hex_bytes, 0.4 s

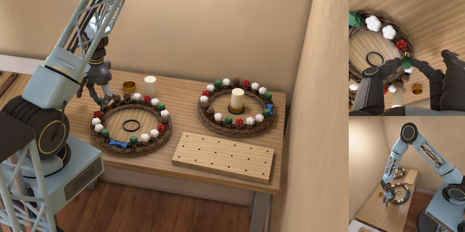R -283 1167 1510, 0 100 0, -74 0 67, 23, tips 0 -25 175, 30 95 176, 0 21 177, -30 95 176. Base. Camera 1271, 1 64 77, 100 -1 0

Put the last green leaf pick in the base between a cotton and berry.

7FA8058B5800800800F29800800800800800800800800800800800800800800800
